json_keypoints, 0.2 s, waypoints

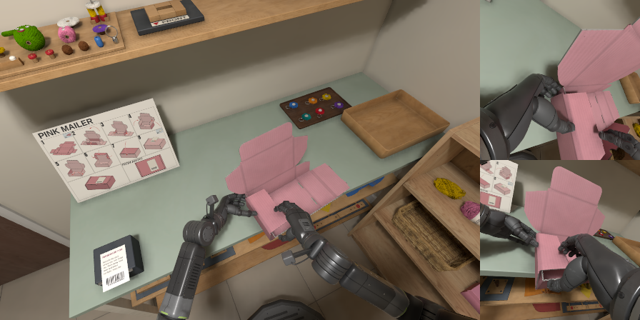R 414 -42 911, 38 29 -88, 92 -21 33, 71, tips 14 3 124, 21 90 125, 4 90 125, -13 90 122, -27 92 108. L 519 34 883, -6 -92 -39, -92 -11 38, 78, tips 17 3 124, 21 -91 126, 4 -91 126, -13 -87 121, -27 -88 109. Base. Camera 169 130 1640, 58 -13 -80, -28 -96 -4
{"right": {"points": [367.7, -77.1, 1015.8, 371.6, -32.0, 895.7, 455.7, -51.6, 925.9], "thumb": [14.5, 3.2, 124.2], "index": [21.2, 89.6, 125.4], "middle": [3.9, 89.6, 125.5], "ring": [-12.7, 89.7, 122.0], "little": [-27.4, 91.5, 108.4]}, "left": {"points": [525.6, 144.7, 929.9, 473.5, 29.2, 902.1, 563.8, 39.6, 864.2], "thumb": [16.6, 2.5, 124.2], "index": [21.1, -91.1, 125.9], "middle": [4.2, -90.8, 125.5], "ring": [-12.8, -87.0, 121.3], "little": [-27.4, -87.6, 109.1]}, "base": [0.0, 0.0, 0.000]}

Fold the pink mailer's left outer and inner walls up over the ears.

{"right": {"points": [389.9, -81.2, 1003.6, 380.1, -33.2, 885.2, 465.7, -53.1, 904.2], "thumb": [15.7, 5.2, 124.5], "index": [21.2, 90.3, 125.5], "middle": [3.9, 90.2, 125.4], "little": [-27.8, 92.1, 108.2]}, "left": {"points": [525.5, 144.2, 929.3, 475.1, 28.8, 900.8, 562.5, 38.9, 864.3], "thumb": [15.0, -0.1, 125.3], "index": [20.9, -89.2, 125.8], "middle": [4.1, -90.3, 125.5], "ring": [-12.3, -86.5, 121.4]}}
